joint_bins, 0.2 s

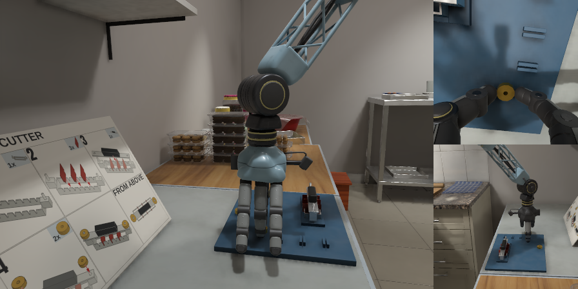R joints 16 56 16 87 -22 40 -60, 811 -76 36, 0 -1 -100, 34 94 -1, 24, tips 0 -25 176, 30 125 157, 0 23 178, -30 123 159. Torso joints 478. Camera 1005 537 334, -16 -97 -19, -99 17 -2

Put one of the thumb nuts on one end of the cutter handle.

128 128 128 128 128 128 128 14 128 128 128 128 128 128 128 127 128 128 128 128 128
